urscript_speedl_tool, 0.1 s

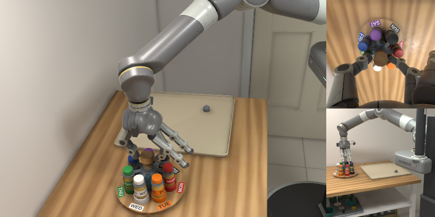R -107 720 805, 0 100 0, 96 0 -27, 46, tips 0 -36 176, 30 125 156, 0 33 178, -30 125 157. Camera 864, -5 57 82, 100 8 0

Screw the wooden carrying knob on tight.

speedl(in_tool([-0.002, 0.000, -0.005, 0.00, 0.00, -0.05]), a=5)
rq_move(183)
set_thumb([0.000, 0.021, 0.001])
set_index([0.000, 0.000, 0.000])
set_middle([0.000, -0.018, 0.001])
set_ring([0.000, 0.000, 0.000])
